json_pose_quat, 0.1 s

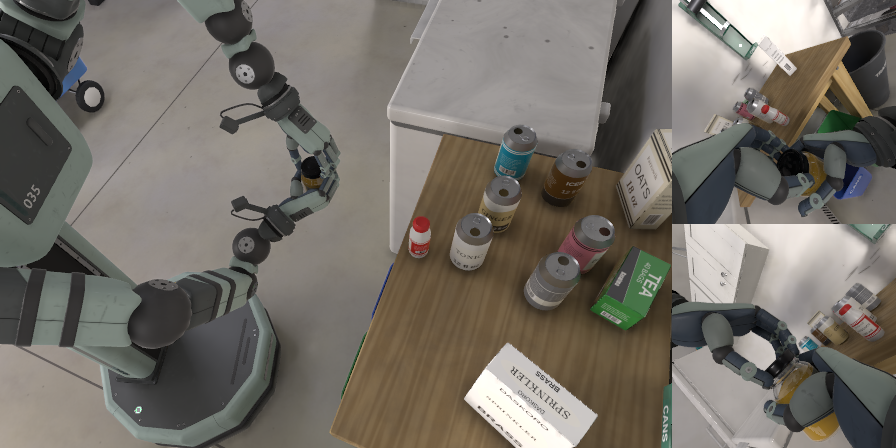R 481 184 97, 15 96 25, 98 -18 12, 22, tips 10 19 102, 19 57 103, 3 51 103, -10 52 101. L 478 154 121, 0 1 -100, -88 47 1, 35, tips 21 -14 104, 17 -63 105, 2 -62 105, -10 -54 101. Camera 628 -348 729, -14 53 -84, 99 9 -10
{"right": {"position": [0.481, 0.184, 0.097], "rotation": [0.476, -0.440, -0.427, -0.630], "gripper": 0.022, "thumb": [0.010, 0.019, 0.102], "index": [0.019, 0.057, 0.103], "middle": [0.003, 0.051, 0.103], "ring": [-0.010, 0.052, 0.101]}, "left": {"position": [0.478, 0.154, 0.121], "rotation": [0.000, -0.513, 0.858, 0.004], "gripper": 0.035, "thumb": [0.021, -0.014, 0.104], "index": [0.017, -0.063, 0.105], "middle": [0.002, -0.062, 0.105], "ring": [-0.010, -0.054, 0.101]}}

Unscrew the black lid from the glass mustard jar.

{"right": {"position": [0.481, 0.185, 0.098], "rotation": [0.474, -0.441, -0.430, -0.630], "thumb": [0.011, 0.020, 0.102], "index": [0.019, 0.058, 0.104], "middle": [0.003, 0.053, 0.103], "ring": [-0.010, 0.054, 0.101]}, "left": {"position": [0.477, 0.153, 0.122], "rotation": [-0.001, -0.513, 0.858, 0.005], "gripper": 0.020, "thumb": [0.017, -0.047, 0.094], "index": [0.016, -0.042, 0.099], "middle": [0.003, -0.051, 0.102], "ring": [-0.011, -0.053, 0.101]}}
